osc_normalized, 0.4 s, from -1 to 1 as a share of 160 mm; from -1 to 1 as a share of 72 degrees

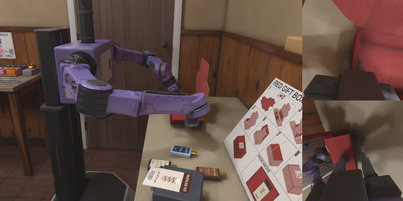R 512 -184 838, -2 80 -60, 2 -60 -80, 44. L 510 103 806, 57 2 -82, 4 -100 0, 13. Base. Camera 416 -1096 1245, -6 94 -34, 100 7 2

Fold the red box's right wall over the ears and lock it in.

[0.004, 0.180, 0.099, -0.061, -0.037, -0.042, 0.07, 0.000, 0.000, 0.000, 0.000, 0.000, 0.000, 0.92, 0.000, 0.000, 0.000]
